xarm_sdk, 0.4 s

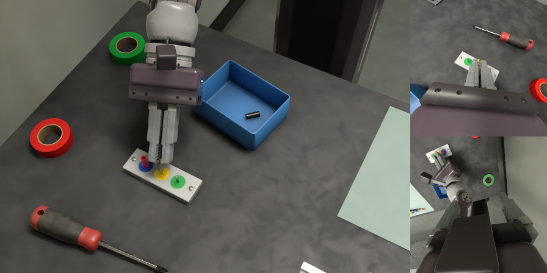R 405 -83 279, 0 0 -100, 0 -100 0, 94. L 515 70 43, 69 37 -63, 46 -89 -1, 8. Camera 743 363 632, -41 -37 -84, -61 79 -5
right.set_servo_cartesian([405.3, -83.3, 279.0, 180.0, 0.1, 0.1])
right.set_gripper_position(850)
left.set_servo_cartesian([514.6, 69.6, 43.5, -179.3, -51.1, 27.1])
left.set_gripper_position(70)

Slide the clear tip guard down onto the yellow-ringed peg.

right.set_servo_cartesian([405.0, -83.5, 279.0, 180.0, 0.1, 0.1])
left.set_servo_cartesian([514.8, 69.9, 38.8, -179.3, -51.1, 27.0])
left.set_gripper_position(47)
